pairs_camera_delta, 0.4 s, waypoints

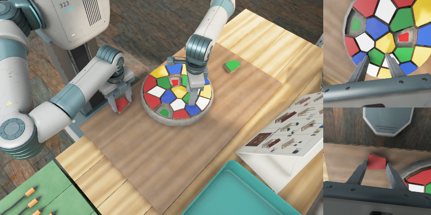R -161 -16 1000, 0 54 84, 74 -57 36, 61. L 115 -46 983, 0 53 85, -9 -84 53, 54. Base. Camera 879, 0 -54 -84

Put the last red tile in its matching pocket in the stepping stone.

R: position x=+5 y=-17 z=-23 rotation rx=+0.1 ry=+1.5 rz=+2.6 grip=-10 | L: position x=+5 y=-12 z=-12 rotation rx=+0.1 ry=-0.5 rz=-0.6 | base forward=+0 left=+0 turn_left=+0.0
